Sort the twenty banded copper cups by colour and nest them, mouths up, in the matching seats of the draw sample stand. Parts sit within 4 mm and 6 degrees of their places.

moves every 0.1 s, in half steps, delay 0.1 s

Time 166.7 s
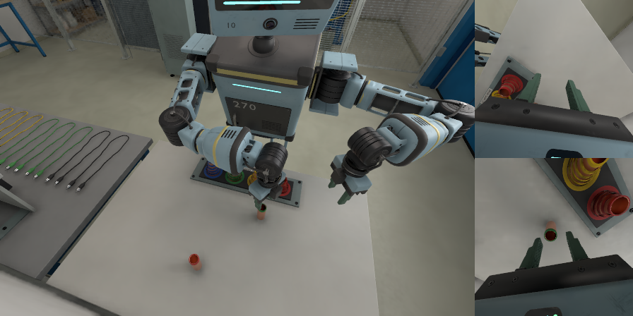C549 R522656336500600501574499567047e455606374 L579645337500600500521500402050e650595367

hold
hold
hold
hold
R498508501
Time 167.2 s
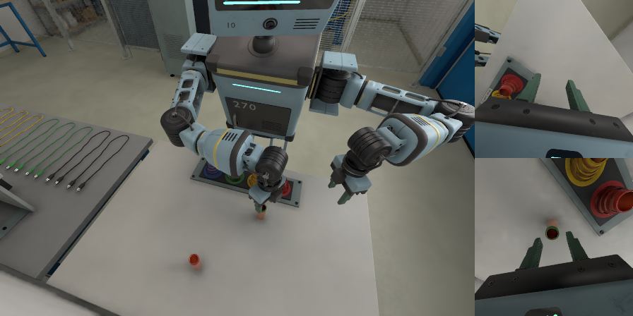C549 R522657335500600500574499567047e456606374 L579645337500600500521500402050e650595367

R496516501
R496526499
R496532499
R498530501
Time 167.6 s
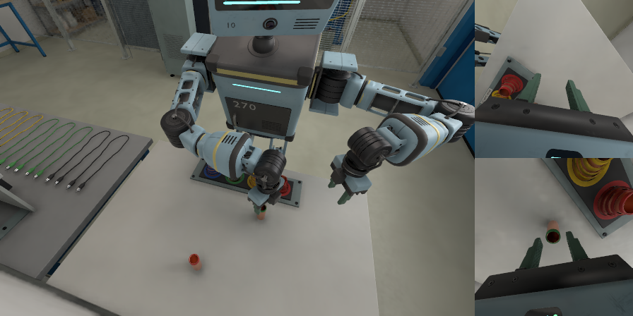C549 R522661335500600500574499567047e455608374 L579645337500600500521500402050e650595367

R500520500
R500510500
hold
hold
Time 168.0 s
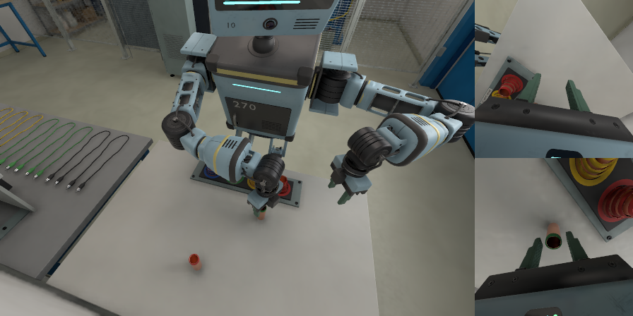C549 R522665335500600500574499567047e455611375 L579645337500600500521500402050e650595367

R500500500500500500471
hold
hold
hold
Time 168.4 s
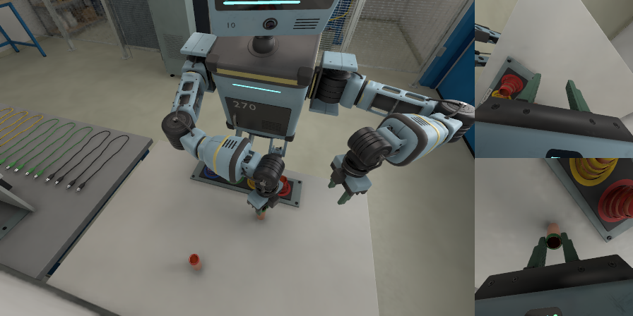C549 R522665335500600500574499567029e455611375 L579645337500600500521500402050e650595367

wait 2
R499488504
R493474511
R481458530
R470450551e448474504
